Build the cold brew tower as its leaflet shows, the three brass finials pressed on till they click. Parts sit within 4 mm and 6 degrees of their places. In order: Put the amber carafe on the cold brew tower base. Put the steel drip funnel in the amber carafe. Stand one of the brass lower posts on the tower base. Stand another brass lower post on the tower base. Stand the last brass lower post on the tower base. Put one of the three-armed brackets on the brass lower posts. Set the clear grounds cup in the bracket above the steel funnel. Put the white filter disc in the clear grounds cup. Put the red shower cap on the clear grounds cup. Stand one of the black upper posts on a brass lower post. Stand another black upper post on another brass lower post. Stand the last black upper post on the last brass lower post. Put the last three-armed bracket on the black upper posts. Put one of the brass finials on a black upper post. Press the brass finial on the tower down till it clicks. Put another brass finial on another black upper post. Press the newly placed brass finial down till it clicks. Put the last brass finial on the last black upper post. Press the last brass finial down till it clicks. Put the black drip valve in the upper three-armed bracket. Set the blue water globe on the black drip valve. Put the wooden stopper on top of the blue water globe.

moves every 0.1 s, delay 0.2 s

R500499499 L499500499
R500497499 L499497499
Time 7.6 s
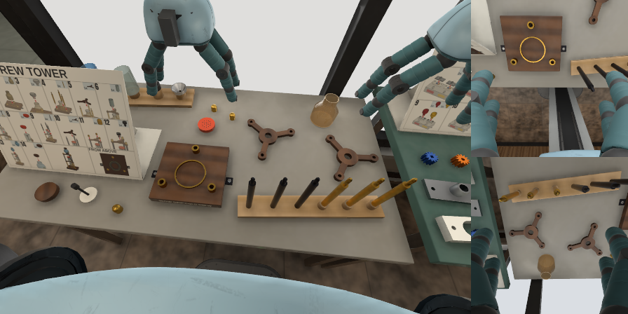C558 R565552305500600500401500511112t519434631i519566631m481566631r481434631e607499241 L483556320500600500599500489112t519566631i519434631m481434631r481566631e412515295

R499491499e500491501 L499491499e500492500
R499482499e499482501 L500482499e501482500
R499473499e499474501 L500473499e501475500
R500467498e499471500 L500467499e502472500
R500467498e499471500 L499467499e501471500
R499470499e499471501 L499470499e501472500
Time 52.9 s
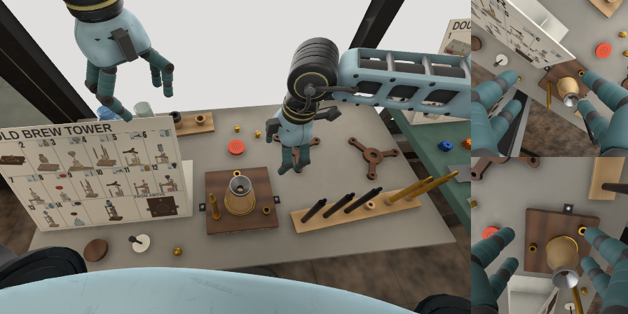C558 R531601315500600501523501403071t519457631i519543631m481544631r481456631e601540283 L460562319500600500572500570065t518541631i519460631m481460631r481540631e393522283

R571490486
R571490486
R571489486
R571489486
R571490486
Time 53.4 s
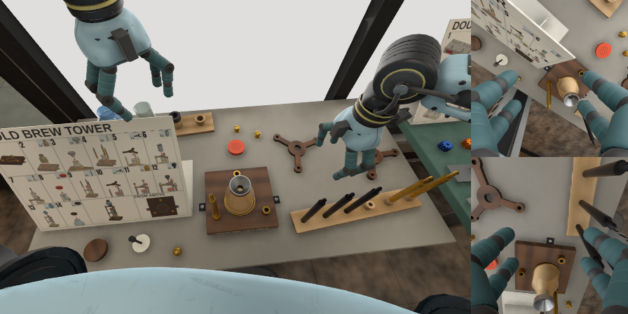C558 R559597309499600501523501403070t519457631i519543631m481543631r481456631e620542262 L460562319500600500572500570065t518541631i519460631m481460631r481540631e393522284

R571490486
R571492485
R570495486
R565503487
R556510488
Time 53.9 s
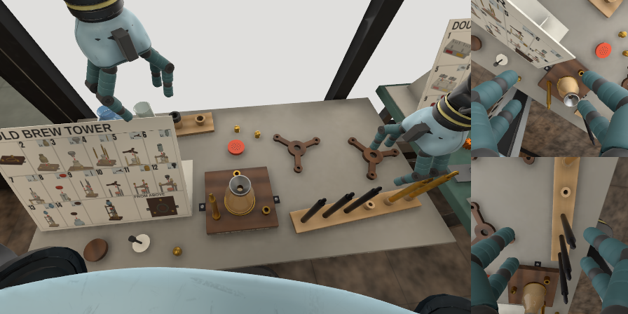C558 R588593304499600501523501403070t519457631i519543631m481543631r481457631e627545239 L460562319500600500572500570065t518541631i519460631m481460631r481540631e393522284

R539517491
R522521495
R510517497
hold
hold
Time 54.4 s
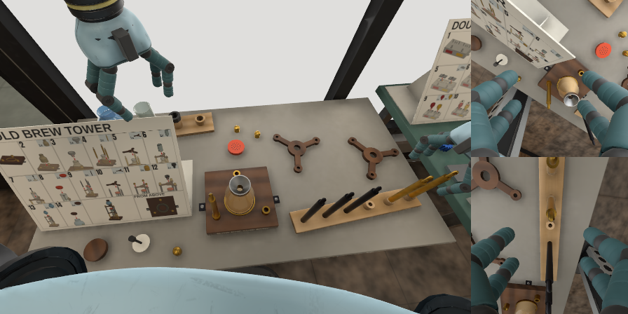C558 R608597301499600500523501403070t519457631i519543631m481543631r481457631e628547227 L460562319500600500572500570065t518541631i519460631m481460631r481540631e393522284

R500500499
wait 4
R498499500
hold
R498499499
R498499499
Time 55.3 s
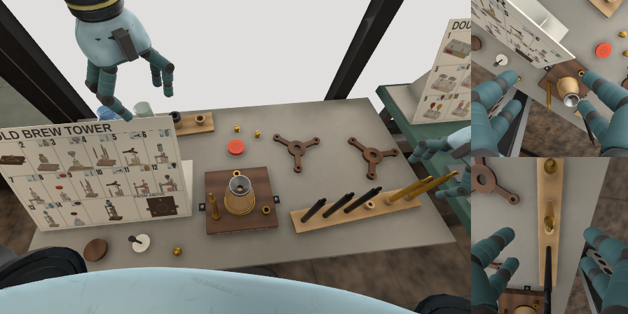C558 R609600300500600500523500403070t519457631i519543631m481543631r481457631e628547226 L460562319500600500572500570065t518541631i519460631m481460631r481540631e393522284

hold
hold
hold
R500514499t500511500i500488500m500488500r500512500
R500528499
R500536499t500511500i500488500m500488500r500512500
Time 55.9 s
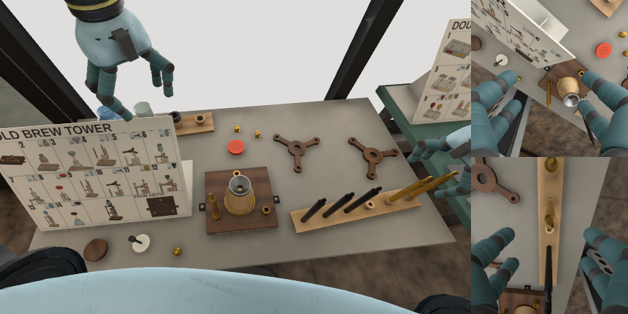C558 R608600300500600500523500403070t519457631i519543631m481543631r481457631e628547226 L460562319500600500572500570065t518541631i519460631m481460631r481540631e393522284

R500535498500499500500t500512500i500488500m500488500r500512500
R500528498t500512500i500488500m500488500r500512500
R500521499t500513500i500488500m500488500r500512500
R499512499t500513500i500487500m500487500r500512500
R499506499t500506500i500489500m500488500r500512500
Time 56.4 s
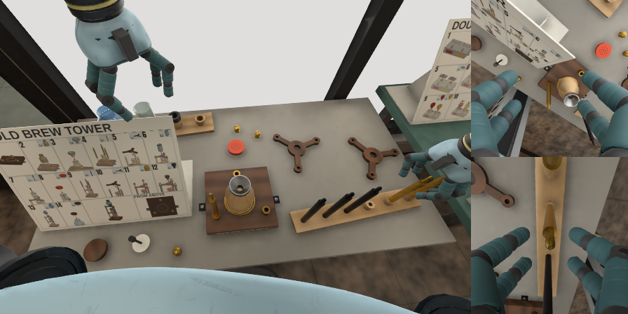C558 R608612300500600500524500403035t519475632i519526631m481526631r481474631e628548227 L460562319500600500572500570065t518541631i519460631m481460631r481540631e393522284

Rt500506500i500494500m500494500r500505500
Rt500502500i500499500m500496500r500505500
Rt500507497i500493497m500494497r500506497
Rt500511495i500485493m500487494r500513494
R500496499t500515493i500477489m500481490r500518490
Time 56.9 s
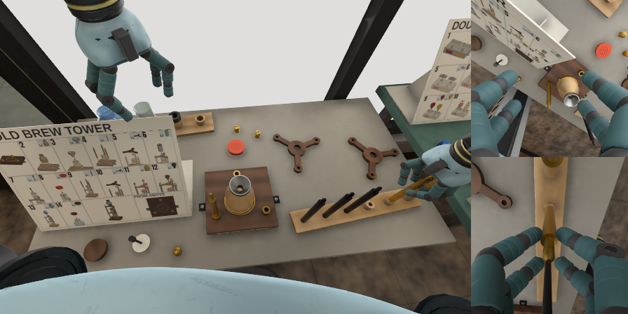C558 R608615300500600500524500403013t519486632i519515632m481513631r481486631e628548227 L460562319500600500572500570065t518541631i519460631m481460631r481540631e393522284

R500488499t500515493i500476488m500483491r500516491
R499476499t500516493i500475487m500485492r500515492
R496464500
R484459503
R467461508
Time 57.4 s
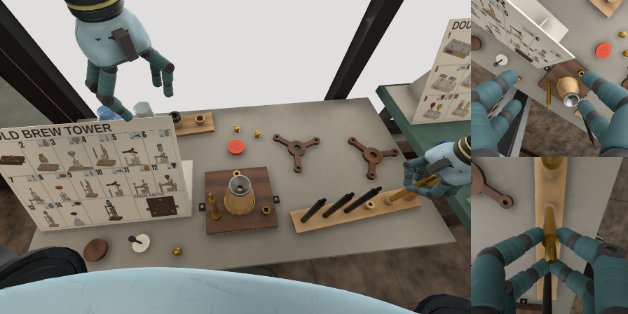C558 R609612300500600500524500403010t519488631i519514631m481505628r481494627e628548226 L460562319500600500572500570065t518541631i519460631m481460631r481540631e393522284

R450470513
R439480517
R433488518
R430493517e489495555
R429496515e485495557
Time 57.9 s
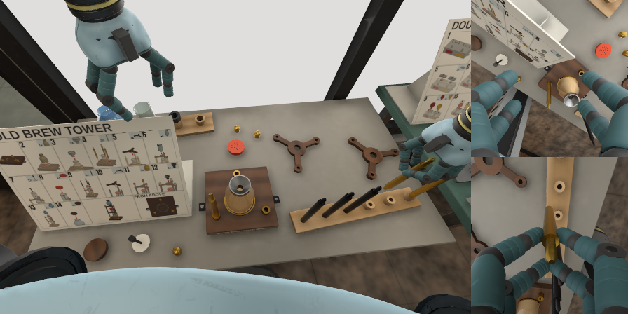C558 R595599304500600500524500403010t519488631i519514631m481505628r481494627e628546235 L460562319500600500572500570065t518541631i519460631m481460631r481540631e393522284

R429497514e480493558
R429497513
R428497512
R428498511
R427498510
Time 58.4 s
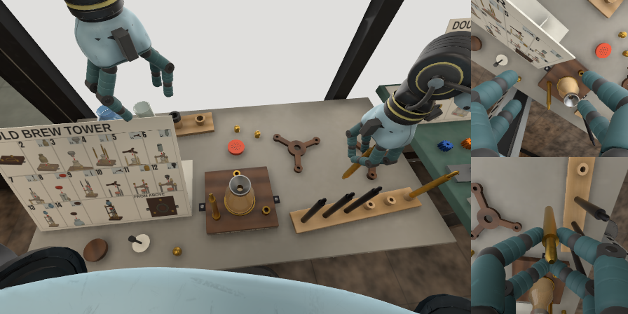C558 R567597311501600500524500403010t519488631i519514631m481505628r481494627e622544258 L460562319500600500572500570065t518541631i519460631m481460631r481540631e393522284

R427498509
R427498508
R428499508
R428500507
R428502507
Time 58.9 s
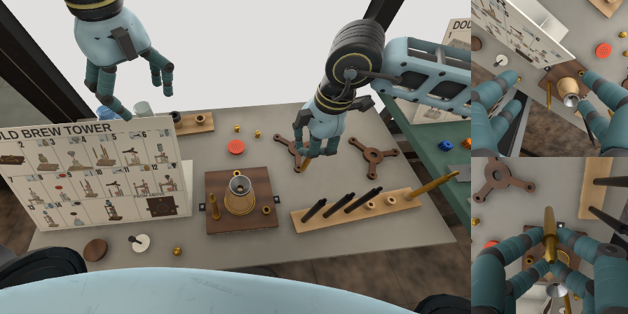C558 R539596315501600500524499403010t519488631i519514631m481505628r481494627e606543280 L460562319500600500572500570065t518541631i519460631m481460631r481540631e394522283

R428504507e437499530
R431508507e438500524
R438513506
R451519504
R469523502
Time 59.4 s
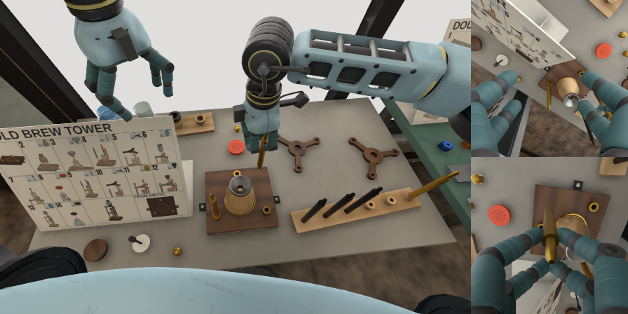C559 R510597319501600499524499403010t519488631i519514631m481505628r481494627e582543294 L460562319500600500572500570065t518541631i519460631m481460631r481540631e394522283

R485520501
R495514500
hold
hold
hold
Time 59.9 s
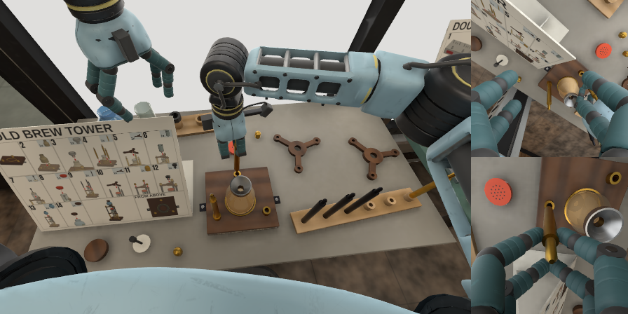C559 R497605320501600500524499403010t519488631i519514631m481505628r481494627e570546297 L460562319500600500572500570065t518541631i519460631m481460631r481540631e394522283

hold
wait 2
R502499499
Rt499515494i500474487
R502499499
hold
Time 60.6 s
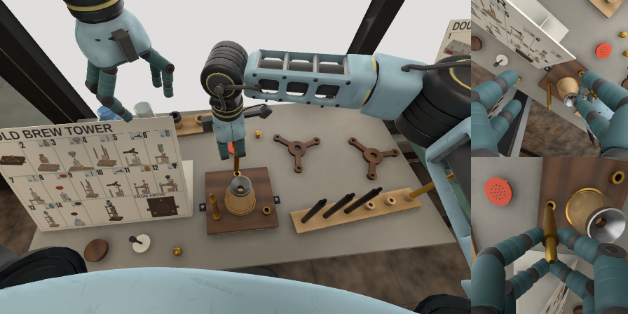C558 R497606320500600500524500403010t519488631i519514631m481505628r481494627e570546297 L460562319500600500572500570065t518541631i519460631m481460631r481540631e394522283

hold
R502502499499500500500
R502505499499500499500
R502508499
R502510498
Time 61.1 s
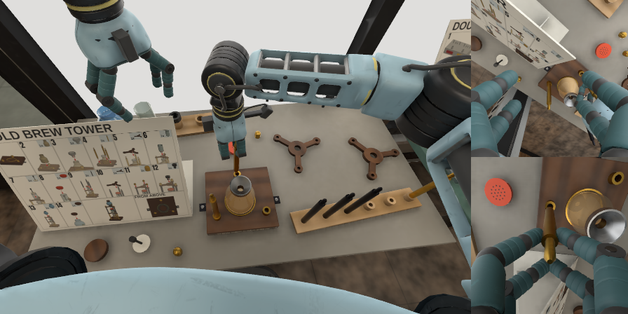C558 R497606320500600500524500403010t518488631i519513631m481505628r481494627e570546297 L460562319500600500572500570065t518541631i519460631m481460631r481540631e394522283

R501512498
R501513498
R501512499
R501511499
hold
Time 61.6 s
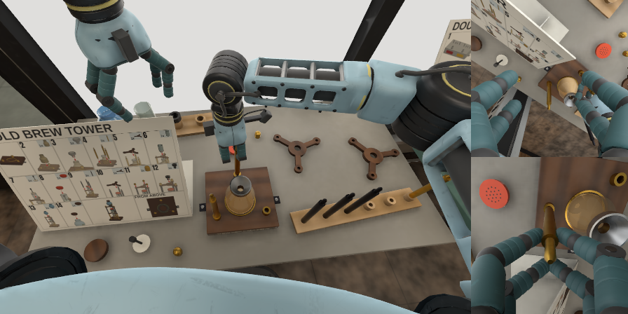C558 R497610320501600499524499403010t518488631i519513631m481505628r481494627e569548297 L460562319500600500572500570065t518541631i519460631m481460631r481540631e394522283

hold
R501501499
hold
hold
Rt500508497i500487494m500492496r500507496
R501500499t500499500i500500501m500501500r500501500
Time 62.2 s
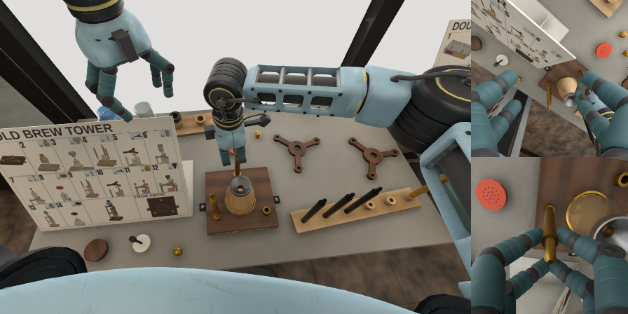C558 R498613320501600499524499403010t518488631i519513631m481505628r481494627e569550297 L460562319500600500572500570065t518541631i519460631m481460631r481540631e394522284

R501499499t500498500i500502500m500502500r500498500
R501497499t500496500i500504500m500504500r500496500
R501491499t500490500i500510499m500511501r500489501
R500482499t500478500i500522499m500525503r500475503
R500470499t500474500i500525500m500531503r500469503
R500460499t500481500m500525502r500475502
R505456498m500516500r500485500
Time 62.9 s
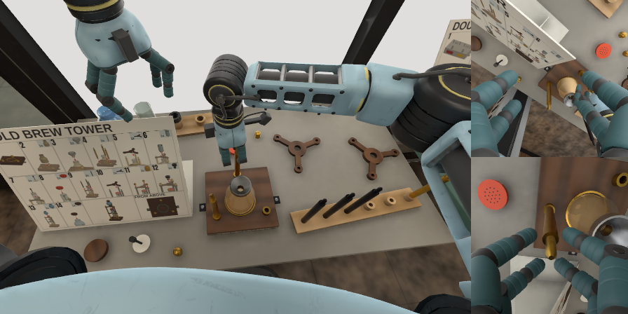C559 R497611320501600499524499403032t518476631i519524631m481517629r481483629e569549297 L460562319500600500572500570065t518541631i519460631m481460631r481540631e394522283

R513457497r500493500
R530465495
R547474493r500498500
R561483491
R569489490
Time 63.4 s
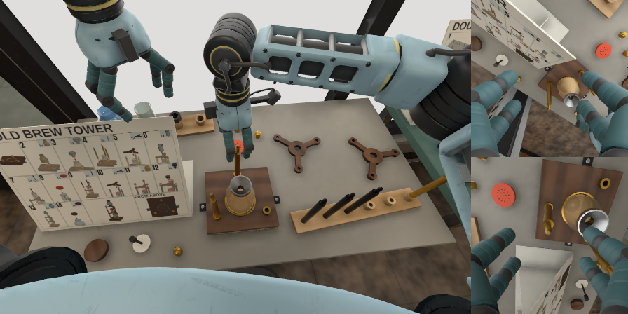C558 R501595320501600500524499403070t518457631i519543631m481542631r481458631e573541296 L460562319500600500572500570065t518541631i519460631m481460631r481540631e394522283

R573494489
R574498489
R574500489
R574500489
R574500489
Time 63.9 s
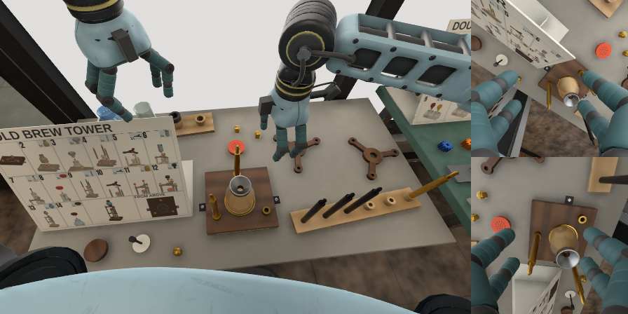C558 R527590317500600500524500403070t518457631i519543631m481543631r481457631e597541286 L460562319500600500572500570065t518541631i519460631m481460631r481540631e393522283

R574500488
R574501488
R574501489
R574500489
R574500489
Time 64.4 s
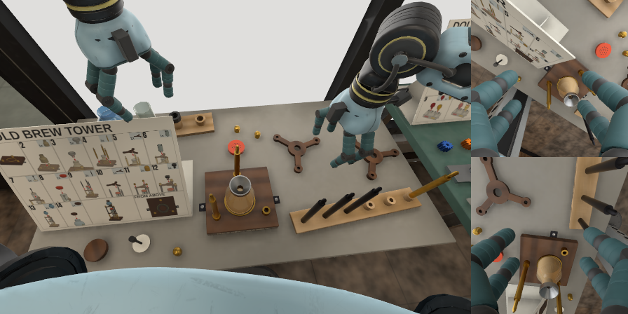C558 R556590313500600500524500403070t518457631i519543631m481543631r481457631e617543267 L460562319500600500572500570065t518541631i519460631m481460631r481540631e393522283

R574500489
R574500489
R574500488500500500500
R574501488
R574504488
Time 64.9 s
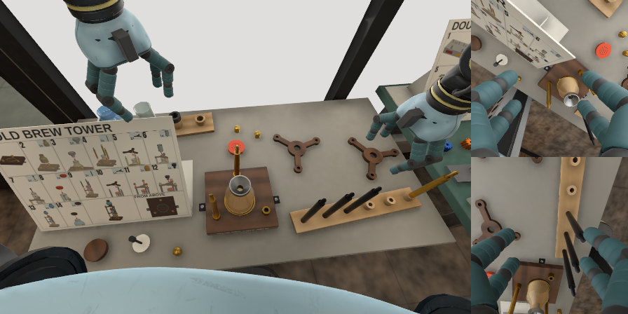C558 R585590309500600499524499403070t518457631i519543631m481543631r481457631e626545245 L460562319500600500572500570065t518541631i519460631m481460631r481540631e393522284

R573506489
R567512490
R558518491
R541523493
R524524495
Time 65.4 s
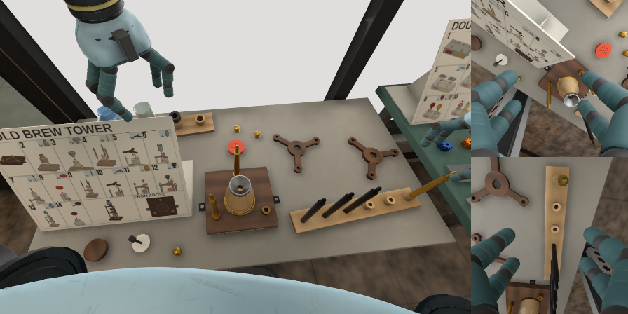C558 R614592305499600500524500403070t518457631i519543631m481543631r481457631e628546231 L460562319500600500572500570065t518541631i519460631m481460631r481540631e393522284

R511518497
hold
hold
hold
hold
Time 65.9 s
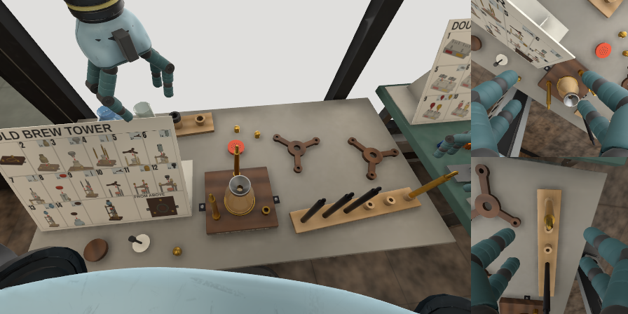C558 R625600304499600499524499403070t518457631i519543631m481543631r481457631e628547227 L460562319500600500572500570065t518541631i519460631m481460631r481540631e393522284

hold
hold
R498499499
hold
R498499499
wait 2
R499514499501501500500t500511500i500489500m500488500r500512500
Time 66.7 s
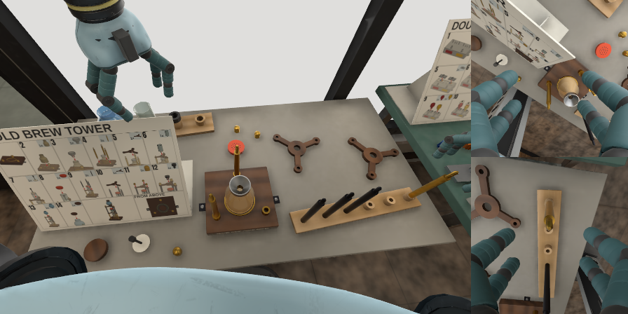C558 R625600304500600499524499403070t518457631i519543631m481543631r481457631e628547227 L460562319500600500572500570065t518541631i519460631m481460631r481540631e393522284

R499529499i500488500
R499537499t500511500i500488500m500488500r500512500
R499536499501500499500t500512500i500488500m500488500r500512500
R499528499t500512500i500488500m500488500r500512500
R499520499t500513500i500487500m500488500r500512500
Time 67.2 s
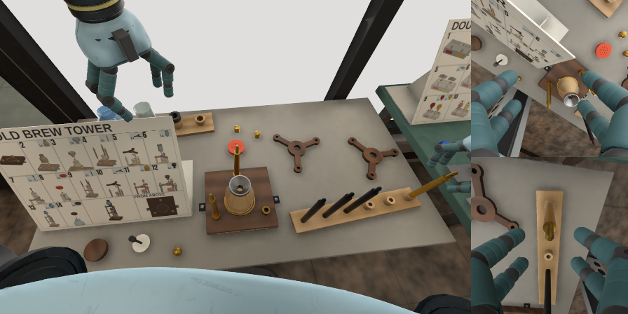C558 R625609304500600500523500403047t518468632i519532631m481531631r481469631e628547227 L460562319500600500572500570065t518541631i519460631m481460631r481540631e393522284

R499511499t500513500i500487500m500488500r500513500
R499505499t500503499i500497499m500497499r500503499
Rt500508497i500489496m500489496r500511496
Rt500504500i500495500m500495500r500505500
Ri500496501m500497501r500503501
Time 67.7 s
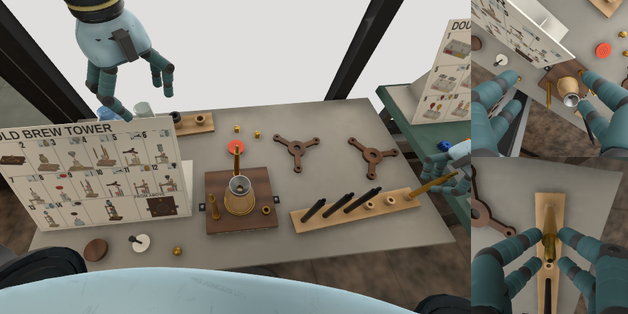C558 R625615304501600501524500403017t518484631i519517631m481517631r481483631e628548228 L460562319500600500572500570065t518541631i519460631m481460631r481540631e393522284

Rt500498501i500502501m500499502r500501502
R500496499m500497501r500503501
R500488499m500495500r500505500
R498476499m500495500r500505500
R493464499m500495500r500506500
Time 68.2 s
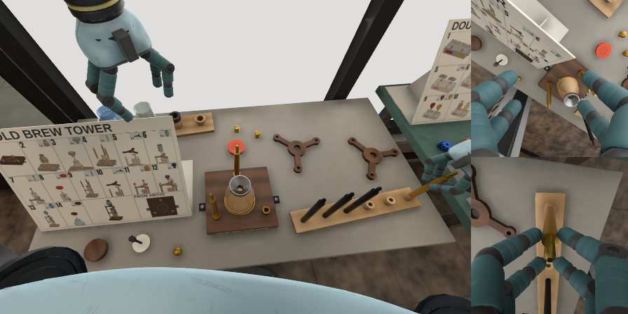C558 R625615304501600501524500403016t518485632i519516632m481511631r481489631e628548228 L460562319500600500572500570065t518541631i519460631m481460631r481540631e393522284

R479460500t500504499i500495499m500497499r500504499
R459463501t500510496i500485495m500488494r500512494
R442472502t500506500i500495500m500497500r500502500
R431480503i500497501r500502500
R426486503t500501502i500499502
